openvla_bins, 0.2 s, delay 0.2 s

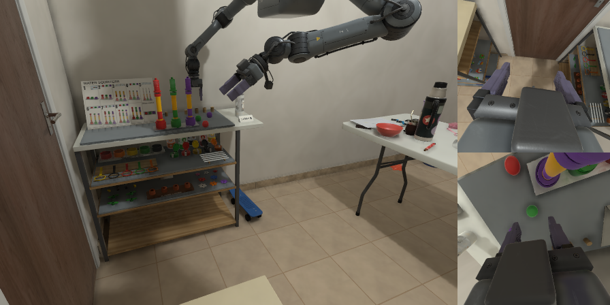R -211 -343 1614, 4 96 28, -97 10 -21, 58. L -3 -202 849, -75 66 6, -27 -39 88, 94. Base. Camera 1326, 0 -91 -41

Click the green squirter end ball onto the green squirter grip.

129 145 136 133 127 129 158 128 128 128 128 128 128 255 128 128 128
